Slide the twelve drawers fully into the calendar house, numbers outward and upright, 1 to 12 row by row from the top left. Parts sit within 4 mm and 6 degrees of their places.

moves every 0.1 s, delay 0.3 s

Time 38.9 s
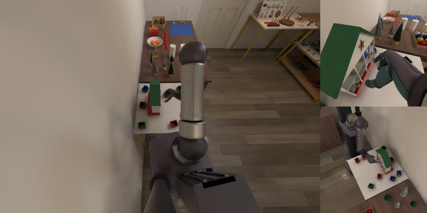C560 R512690377442581496493500600044t515506624i515587625m507543574r490540566l478539559e530564340

R530530448501493492500
R528530448501493492500e515535516
R528531448502493492500e516540516
R526532449502493493500e517543516
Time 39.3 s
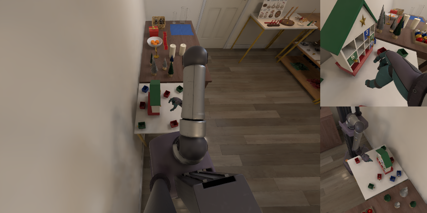C560 R521698363449586493486500599044t515506624i515587625m507543574r490540566l478539559e534571344

R524532453502493493500
R519529461501494494500
R514525470501495494500
R509516482
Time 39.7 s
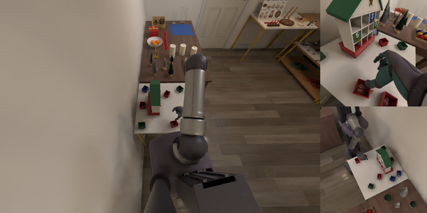C560 R531710344458590491477500597044t515506624i515587625m507543574r490540566l478539559e540583349

R505509491
hold
hold
hold
